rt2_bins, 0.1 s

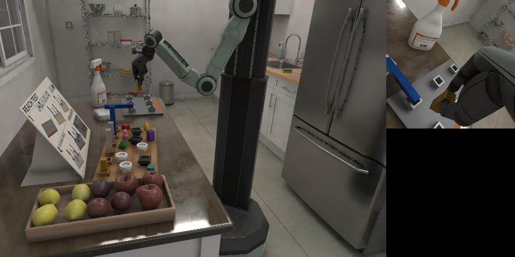R 232 -485 1102, 1 0 -100, -50 -86 -1, 4, tips 21 40 148, 22 73 150, 8 54 76, -13 52 68. Base. Camera 1481 362 1462, -85 -36 -39, -40 91 4

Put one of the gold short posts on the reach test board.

0 110 124 121 128 128 114 255 128 128 128 128 128 128 128 128 128 128 128 128 128 128 128
